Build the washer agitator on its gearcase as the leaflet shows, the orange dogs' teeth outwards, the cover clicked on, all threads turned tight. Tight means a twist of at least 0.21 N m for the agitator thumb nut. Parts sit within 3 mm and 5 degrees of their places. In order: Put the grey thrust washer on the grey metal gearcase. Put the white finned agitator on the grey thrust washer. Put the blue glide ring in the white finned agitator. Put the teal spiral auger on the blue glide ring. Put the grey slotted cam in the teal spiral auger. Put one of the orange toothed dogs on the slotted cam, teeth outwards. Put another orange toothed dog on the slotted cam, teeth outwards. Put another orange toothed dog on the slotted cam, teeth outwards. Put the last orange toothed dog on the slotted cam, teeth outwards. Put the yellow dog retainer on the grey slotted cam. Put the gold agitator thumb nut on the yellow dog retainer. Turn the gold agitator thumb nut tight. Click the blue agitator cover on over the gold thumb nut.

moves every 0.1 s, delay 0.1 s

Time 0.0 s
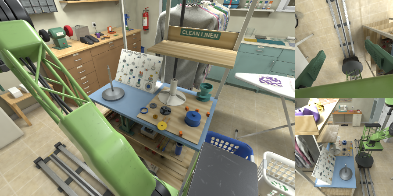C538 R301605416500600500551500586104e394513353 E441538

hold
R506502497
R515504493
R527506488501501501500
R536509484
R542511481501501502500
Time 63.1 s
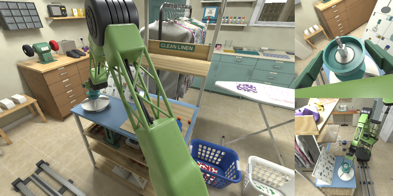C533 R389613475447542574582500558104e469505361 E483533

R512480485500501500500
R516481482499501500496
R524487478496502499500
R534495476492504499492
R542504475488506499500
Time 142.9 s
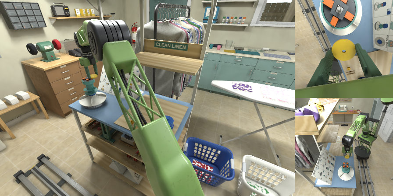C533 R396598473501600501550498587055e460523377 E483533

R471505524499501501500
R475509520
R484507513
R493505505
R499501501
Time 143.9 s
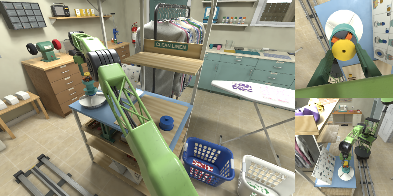C533 R381600485500600500550501586055e447548391 E483533

R500503500
R500504500
R500505500
R500505500
R500506500
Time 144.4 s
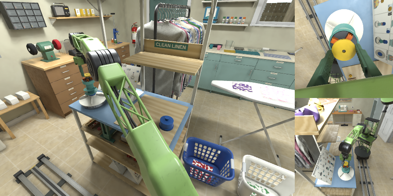C533 R381602485500600499550501586055e448547391 E483533

R500505500
R500505500
R500505500
R500506500
R500506500
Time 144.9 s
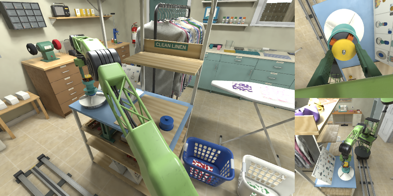C533 R381605485500600499550501586055e448547390 E483533

R500505500
hold
R500502500
hold
hold
R500500500
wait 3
R500500500500500500512
hold
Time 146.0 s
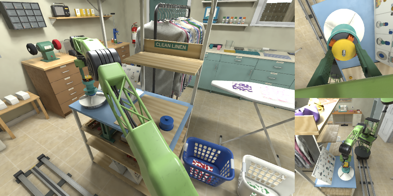C533 R381606485500600500550501586055e448547390 E483533

hold
hold
R500497500
R500489500
R504481497
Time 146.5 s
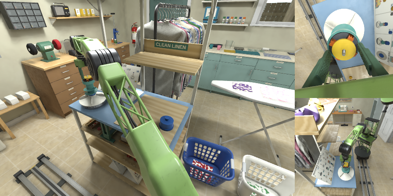C533 R381605485500600499550501586067e448547390 E483533

R515479491500501500500
R528483484500502500497
R537493479500503500500
R542502475500503500497
R544508473500503500500
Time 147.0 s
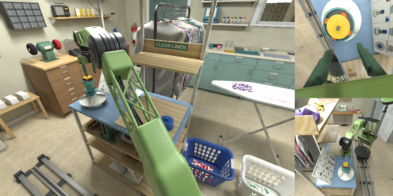C533 R394598477500600500553501585062e457531383 E483533

R545511472500503500500
R543515472500503500500
R542518471500504500496
R540522471499505499500
R539524471499505499500
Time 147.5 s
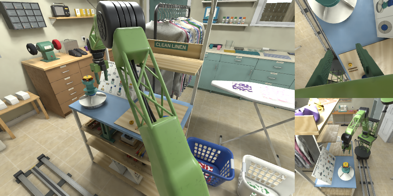C533 R420608460499600500560500580058e476506366 E483533

R537527472500506500500
R536529472500506500496
R533532472499505499500
R532534473499505499497
R532534473500505500500
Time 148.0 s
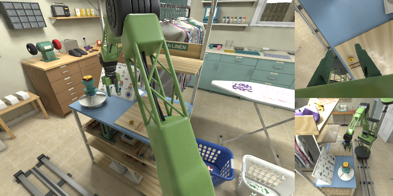C533 R438624445500600500567500574052e484499360 E483533

R532535473500505500497
R531535473500506499500
R531535473500506499500
R531534472500504500500
R531533474499502500500
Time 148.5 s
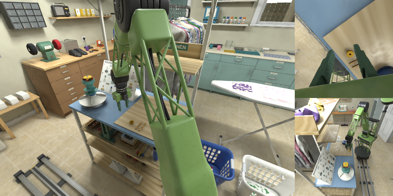C533 R456643430500600500574500567048e489496358 E483533

R526528478
R521522483
R512512490
R505504496
hold
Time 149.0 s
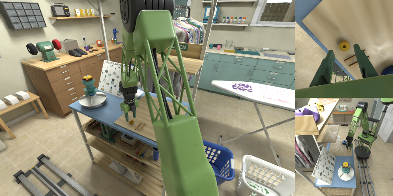C533 R467655421500600500575500566048e493497361 E483533

R500500500
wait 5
R501500500
hold
hold
hold
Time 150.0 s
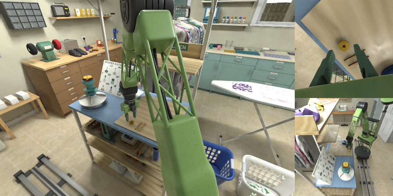C533 R467655421500600499575500566048e493497361 E483533

R500507500
R500514500500499500495
R500518500
R500517500500499500492
R500515500
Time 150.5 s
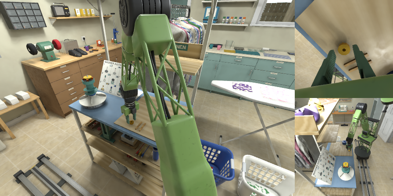C533 R467661421500600499574500567041e492499364 E483533

R500512500
R500507500
hold
hold
R500500500500500500460
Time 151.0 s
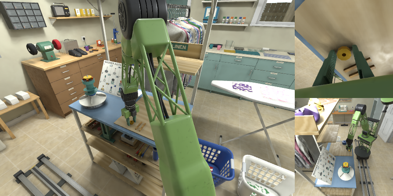C533 R467665421500600499574500567040e490502368 E483533

R500500500
hold
hold
hold
hold
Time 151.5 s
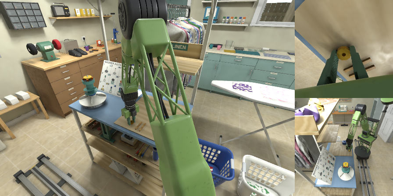C533 R467665421500600499574500567029e490502368 E483533

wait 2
R500490500
R498479502500499500500
R493470507500495500500
R486467513500489500500
R479463518500483500500
